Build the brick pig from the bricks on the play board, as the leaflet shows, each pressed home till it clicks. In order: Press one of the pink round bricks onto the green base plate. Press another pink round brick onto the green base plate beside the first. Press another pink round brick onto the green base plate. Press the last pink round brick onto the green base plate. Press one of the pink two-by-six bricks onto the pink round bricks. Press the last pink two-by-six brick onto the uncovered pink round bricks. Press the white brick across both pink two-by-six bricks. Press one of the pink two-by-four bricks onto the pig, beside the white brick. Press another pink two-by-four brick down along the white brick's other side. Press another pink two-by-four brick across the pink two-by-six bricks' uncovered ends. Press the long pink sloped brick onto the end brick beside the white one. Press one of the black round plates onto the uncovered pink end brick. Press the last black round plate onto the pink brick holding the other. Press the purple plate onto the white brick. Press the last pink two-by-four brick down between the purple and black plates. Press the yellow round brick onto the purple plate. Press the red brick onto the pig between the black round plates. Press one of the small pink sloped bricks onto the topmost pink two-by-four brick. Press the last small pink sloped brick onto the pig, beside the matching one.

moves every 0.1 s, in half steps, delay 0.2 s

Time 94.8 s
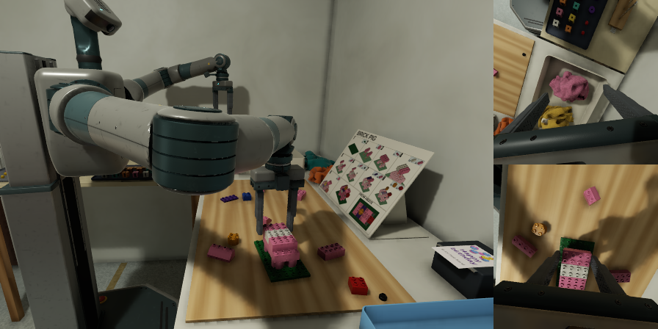C517 R520592408500600500598500522072e483519331 L470537607500600500442500581128e388490622

R500452502
R505446516500496500500
R511454536500490500500e531476533
R524468569500482500500
R535482595500474500510
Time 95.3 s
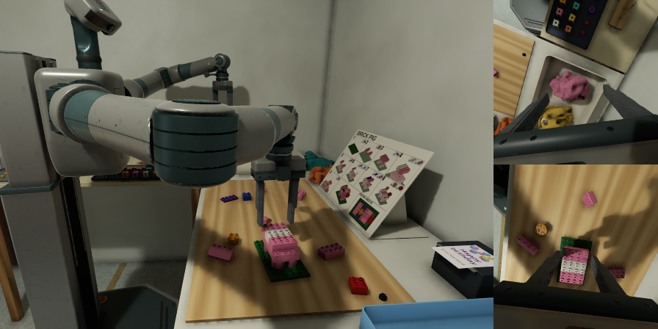C517 R521584410500600500597500524072e485516333 L470537607500600500442500581128e388490622

R544494617500468500500
R548502630500464500500
R550508636500464500500
R553512640500462500500
R553516640502462498500
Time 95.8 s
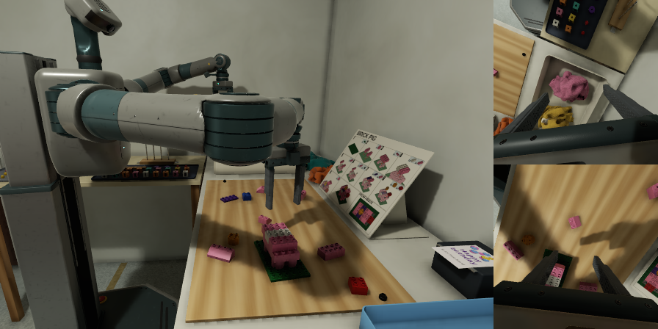C517 R530583433500600499590501544082e499515354 L470537607500600500442500581128e388490622

R553518640502462498500e549510644
R553520638502462498500e539508643
R553520638502462498500
R553522638502462498500
R553522636502462498500
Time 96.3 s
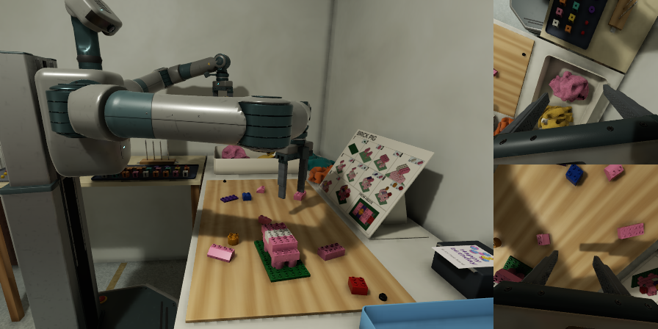C517 R541587463499600499574501567082e509516384 L470537608500600500442500581128e388490622

R550522628502464498500
R546522615502468498500
R537520595502474496500
R530518575500480496500
R522514551500486496500
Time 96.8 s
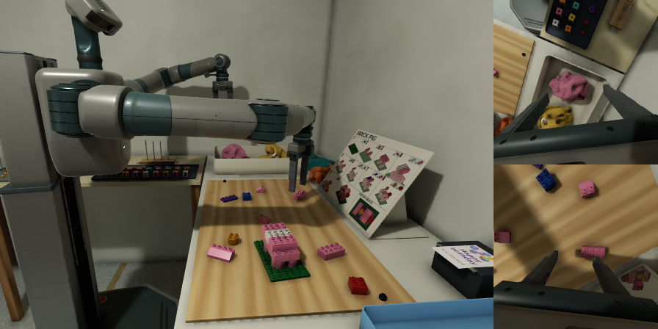C517 R551592489499600500556501583082e510519414 L470537608500600500442500581128e388490622

R513512532500490498500
R506506514
hold
hold
hold
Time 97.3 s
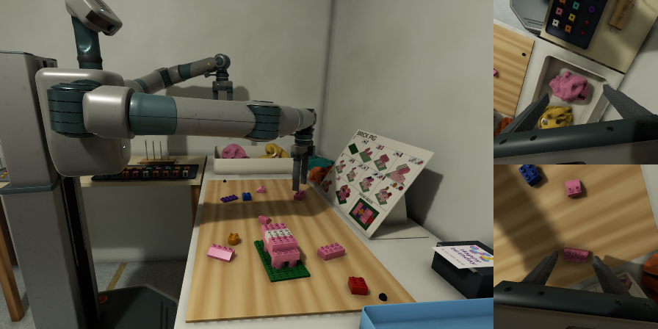C517 R555594496500600499550501587082e509521425 L470537608500600500442500581128e388490622

R500518496
R500534494
R500548494
R500544494
R500530496
R498516498502500500468
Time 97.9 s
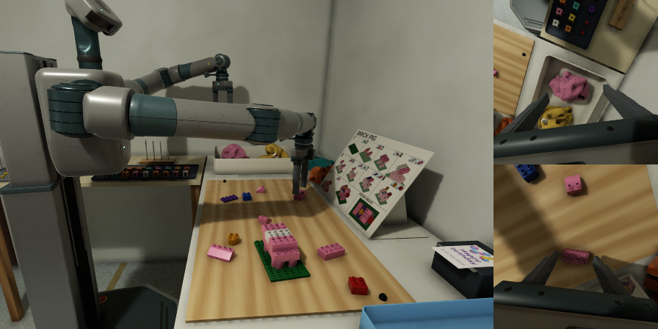C517 R555600496500600499550501587082e508524425 L470537608500600500442500581128e388490622

hold
hold
hold
hold
hold
R498484496
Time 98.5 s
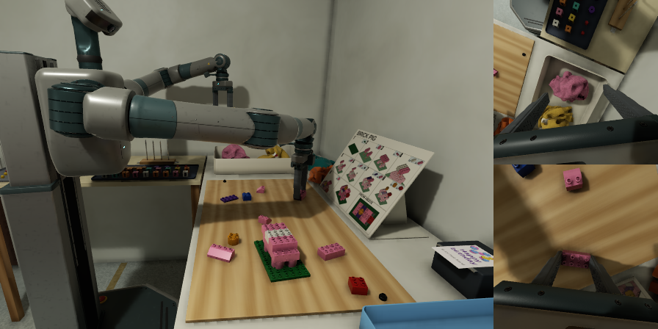C517 R555603496500600500550500587062e508526425 L470537608500600500442500581128e388490622

R498472494
R493456478500504500500
R487452456500508500500
R477450423500516500500
R470450393500524500500
R464450367500528500500
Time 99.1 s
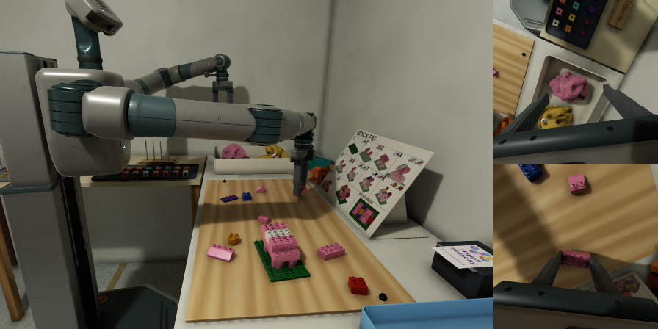C517 R553595490500600500553500585062e510521416 L470537608500600500442500581128e388490622

R459450353500532502500
R457452347500534502500
R455454345500534502500
R455460343500534502500
R455464343500534502500
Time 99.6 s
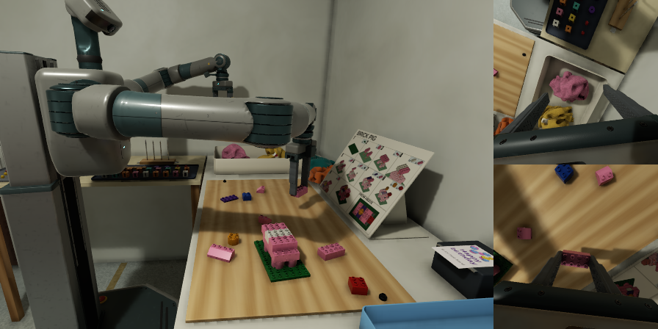C517 R546586462501600500570499571062e509516384 L470537607500600500442500581128e388490622

R455470341500534502500
R455478341498534502500e444486364 Le506502500
R455486341498534502500e436492368
R455494343498534502500e428494374
R455498345500534502500e420502377
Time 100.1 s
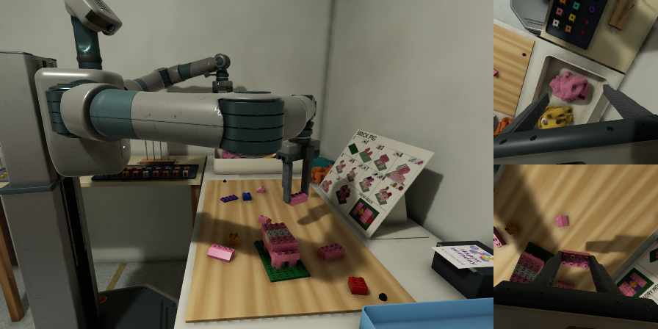C517 R538580433501600500584499554062e501514358 L470537607500600500442500581128e388490623

R457502347500534502500e412504381
R459504355500532502500e415504397
R462506369500530502500e417504409
R468508391500524502500e430504430
R475510415498518500500
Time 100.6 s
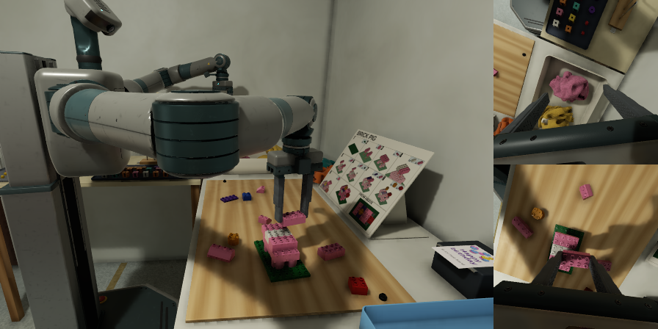C517 R529581399500600501595500530062e480514328 L470537607500600500442500581128e388491623

R482512439498512500500
R487510460498508500500
R491506478
hold
hold
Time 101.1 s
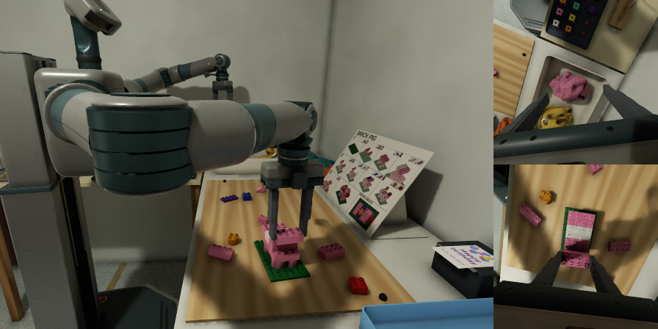C517 R525583386500600500598500521062e471514320 L470537607500600500442500581128e388491623

hold
R500510498
R502522494
R500538494
R498546496
R498538500
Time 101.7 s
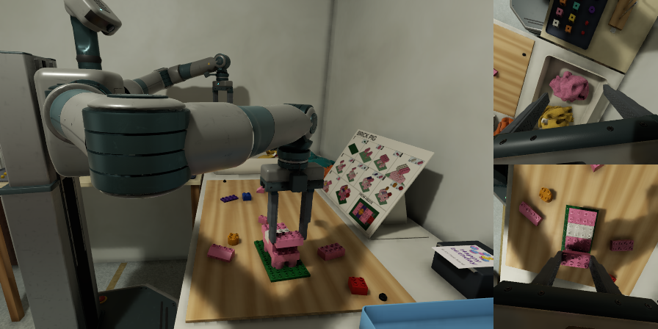C517 R525585385500600500598500521062e471516320 L470537607500600500442500581128e388491623

R500520502
R502506506
R502502506
R498500506
R494498500
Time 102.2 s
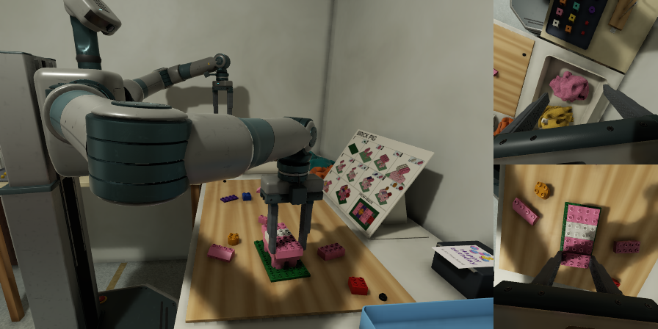C517 R525590385500600500598500521062e471517320 L470537607500600500442500581128e388491623

hold
R498500496
R500512498
R500526498
R500528498
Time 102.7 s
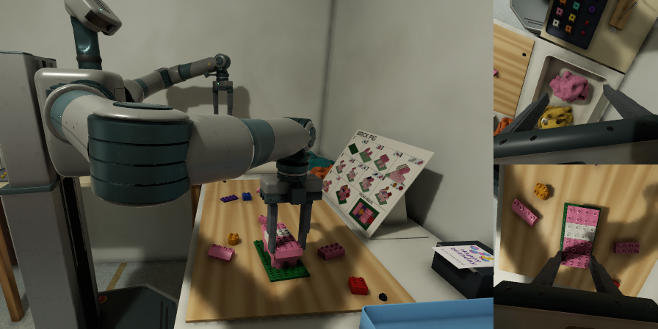C517 R525591386500600500598500521062e471517320 L470537607500600500442500581128e388491623

R500522498
R500512498
R500502498
R500500498
hold
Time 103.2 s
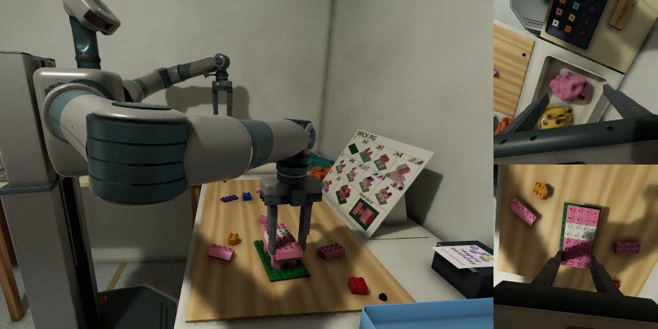C517 R525592386500600500598500521062e471518320 L470537608500600500442501581128e389491622

hold
hold
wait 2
R500500498500500500510
R500498498
hold
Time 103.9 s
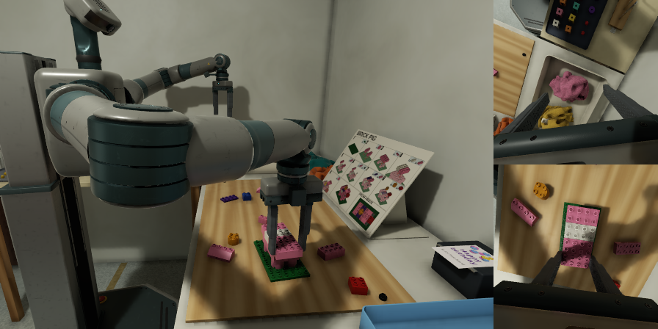C517 R525592386500600500598500521062e471518320 L470537607500600500442500581128e388491623

R498494500
R498472500
R494452500
R480444505500508500500
R458450513500518500510
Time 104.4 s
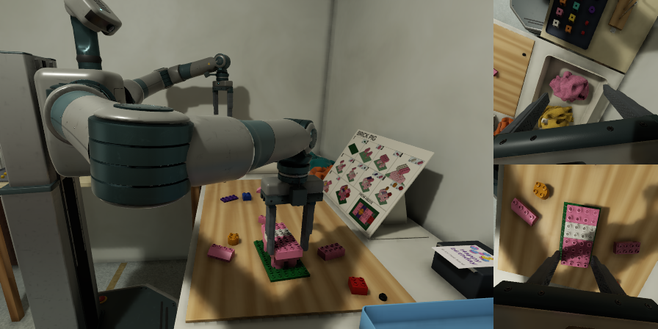C517 R525590386500600500598500521072e471517320 L470537607500600500442500581128e388491623

R425464524500532500500e486486486
R397480533500544500500e481490485
R371498540500554500500e477496483
R361512545500560500500e481502485
R365532542500558500500
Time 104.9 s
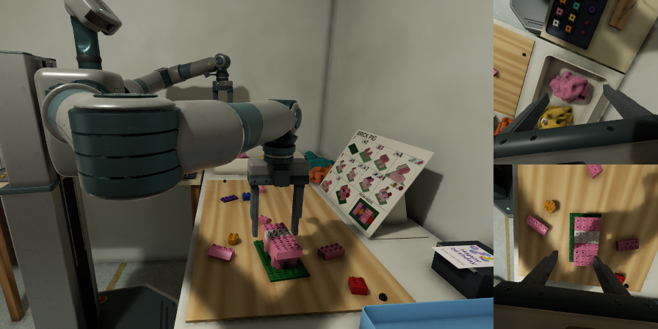C517 R513582390500600500600500502082e467514317 L470537607500600500442500581128e388491623

R377550538500552502500
R405560529502540502500
R433558522502528502500
R462540511502516502500
R480522507
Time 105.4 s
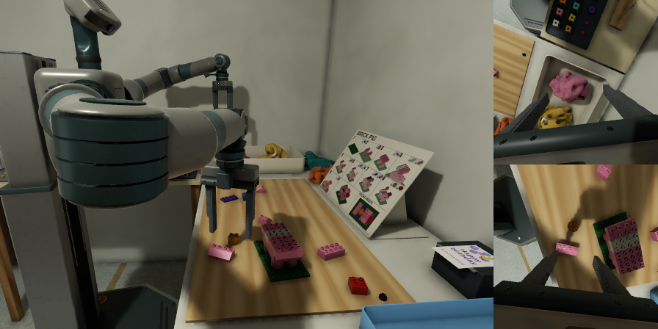C517 R488590398501600499594499466082e466518316 L470537607500600500442500581128e388491622

hold
hold
hold
hold
R500498498
R500508498
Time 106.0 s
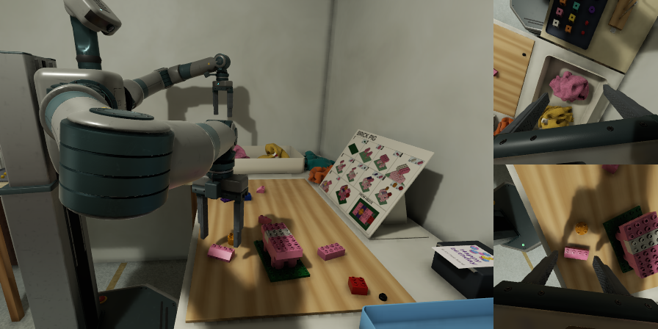C517 R485594399500600500592500462082e466519316 L470537607500600500442500581128e388491622

R500526494
R498542494
R498548496
R498538498
hold
R498508498500500500468
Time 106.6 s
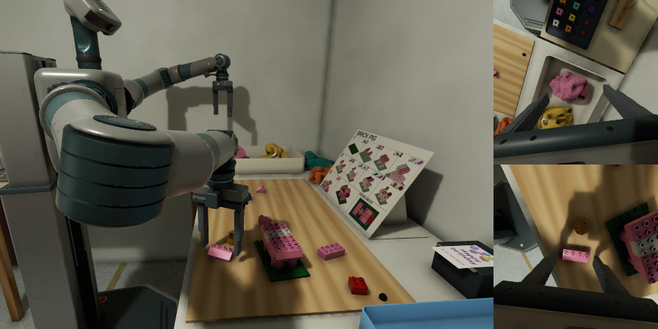C517 R485601398500600500592500462082e466522316 L470537607500600500442500581128e388491623

hold
R500500498
hold
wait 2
R498478500
R500454500500504498500
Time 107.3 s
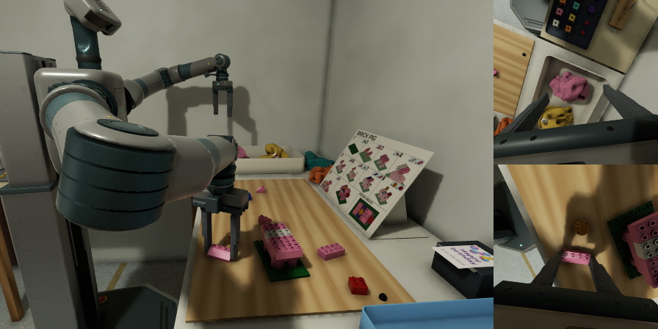C517 R485603398500600500592500462062e466522316 L470537607500600500442500581128e388491623

R506428502500516498500e504470502
R512414504500530500500
R524410507500554500500
R536414511500576500500
R545428515500596500500
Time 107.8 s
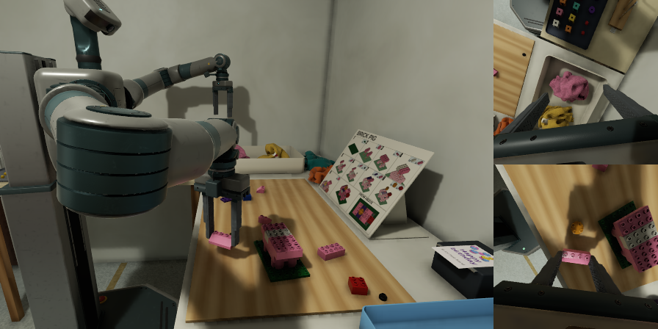C517 R487589399500600500585500448062e466517316 L470537607500600500442500581128e388491622

R550444514500608500500e533478525 Le504502500
R552462514500612500500e531480525
R553476516500614500500
R552486514500616500500
R553494516500616500500
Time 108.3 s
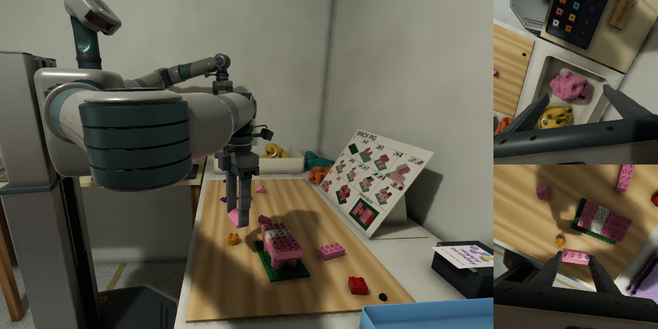C517 R498578402500600500527500404062e472513321 L470537607500600500442500581128e389491623

R554502514500616500500
R555506516500614498500
R554510514498616498500e529500527
R553512516500614498500
R549514514500608498500
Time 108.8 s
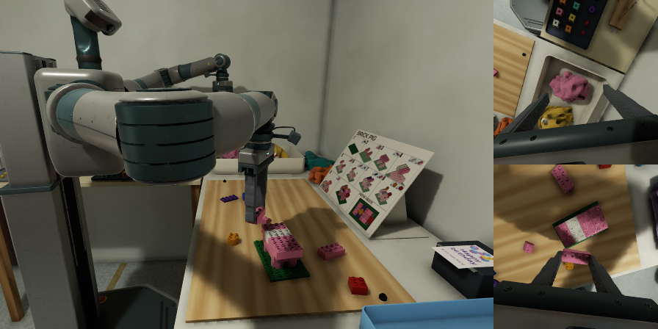C517 R509579405500600500447500415062e478513326 L470537607500600500442500581128e388491623

R544512513500598498500
R538512509500580500500
R530512507500564500500
R520512505500544500500
R512510504500530498500
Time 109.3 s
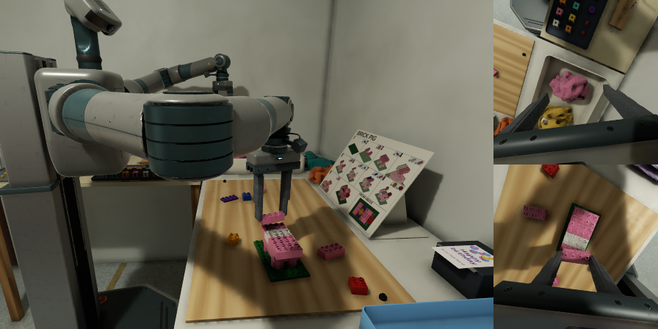C517 R519581408500600500406500466062e483514331 L470537607500600500442500581128e388491623

hold
hold
hold
hold
R498504498
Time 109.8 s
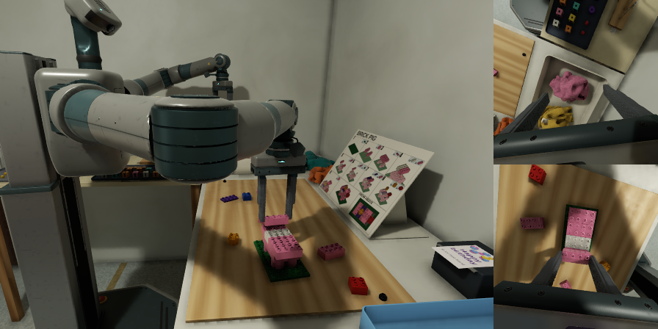C517 R520583408500600500402500479062e483515331 L470537607500600500442500581128e388491623

R498510496
R496516496
R496518496
hold
R500506502
R502504504
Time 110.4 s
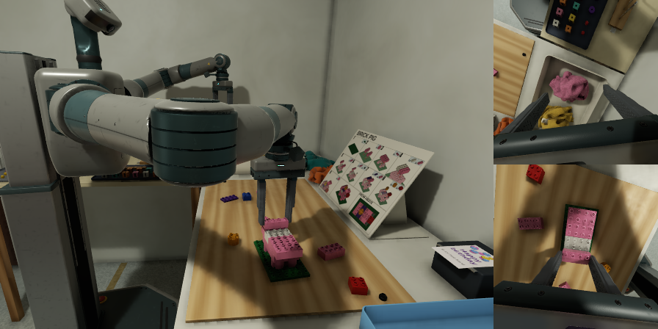C517 R520585408500600500402500479062e483516331 L470537607500600500442500581128e388491623

R502504506
R498502504
R494500502
R496500500e502492502
R498504498e500496500
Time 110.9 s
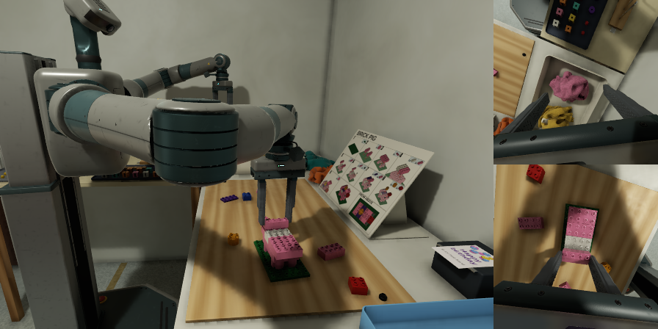C517 R520585409500600500402500479062e484516332 L470537607500600500442500581128e389491623

R500522496e500504500
R500542498
R500544498
hold
R500522498
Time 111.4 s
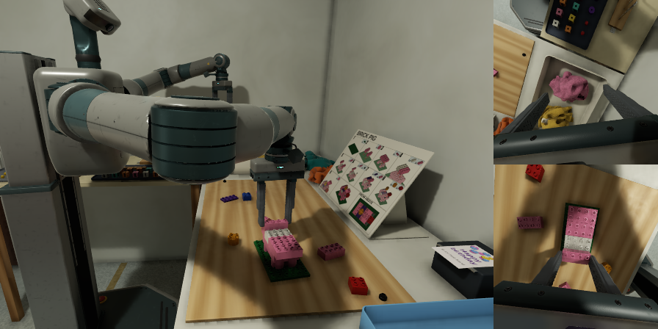C517 R520587409501600500402501479062e484516332 L469537608501600500442501581128e388491623

R498510498
R498506498
hold
hold
hold
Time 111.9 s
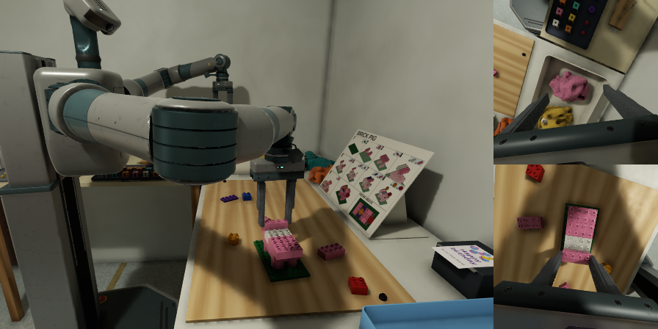C517 R520587409501600500402501479062e484516332 L470537607500600500442500581128e389491623

hold
hold
R500502498500500502510
R500500498
R500494498
R498488500
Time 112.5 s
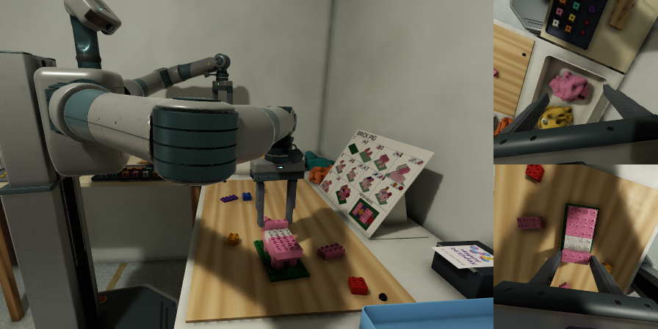C517 R520587409500600500402500479072e484516332 L470537607500600500442500581128e388491623

R496470500
R496454502500498500500
R493448516500494500500
R485456537500488500500
R474468571500480500500
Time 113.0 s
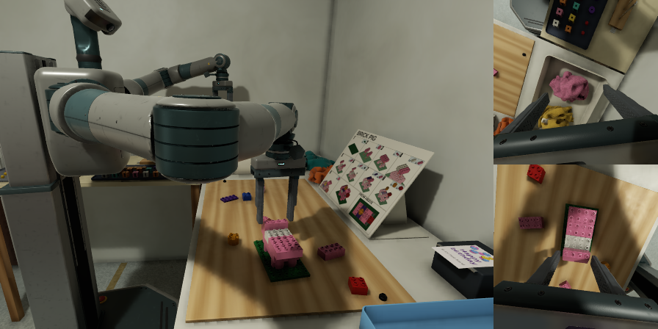C517 R520582409500600500402500478072e484514332 L470537607500600500442500581128e388491623

R463482599500474500462e554488570
R456492624500468500500e567492594
R450500636500464500500e569492606
R449506642500460500500 Le504496498
R447510644502460500500
